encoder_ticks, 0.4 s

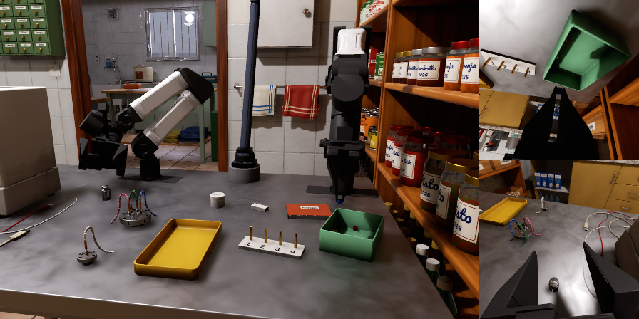R joints -55 -48 172 16 27 120, 287 -328 122, 90 28 -34, 36 -90 22, 75. L joints 3 -4 116 40 90 1, 388 281 98, 48 -3 -88, 4 100 -1, 9. Camera 1107 246 342, -95 -22 -24, -23 97 0
1423,1502,3999,2232,2352,3411,75,2085,2000,3366,2501,3072,2057,9

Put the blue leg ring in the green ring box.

1423,1502,3999,2232,2352,3411,75,2023,1970,3417,2500,3065,2041,6
